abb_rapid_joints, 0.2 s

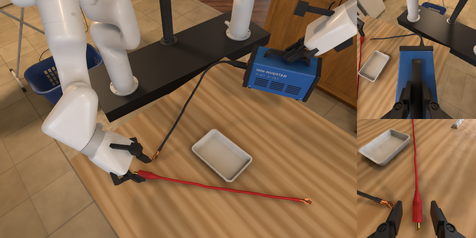R joints -48 9 19 135 62 44 -123, 514 -459 852, 48 48 -74, 69 -72 -2, 53. L joints 7 40 20 51 19 109 -117, 548 48 1058, -48 -34 -81, -57 82 0, 20. Camera 840 -497 1492, -52 29 -80, 54 84 -5
T_ROB_R: MoveAbsJ [-48.3,8.6,18.9,134.7,62.4,44.2,-122.8], vmax, fine, tool0;
T_ROB_R: g_MoveTo 53.2;
T_ROB_L: MoveAbsJ [6.9,39.9,19.8,51.5,19.2,108.8,-117.5], vmax, fine, tool0;
T_ROB_L: g_MoveTo 19.7;

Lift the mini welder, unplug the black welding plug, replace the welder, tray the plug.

T_ROB_R: MoveAbsJ [-49.0,3.4,17.9,134.0,59.5,53.1,-112.7], vmax, fine, tool0;
T_ROB_R: g_MoveTo 55.7;
T_ROB_L: MoveAbsJ [6.7,40.3,20.0,50.5,19.6,109.5,-117.2], vmax, fine, tool0;
T_ROB_L: g_MoveTo 0.4;
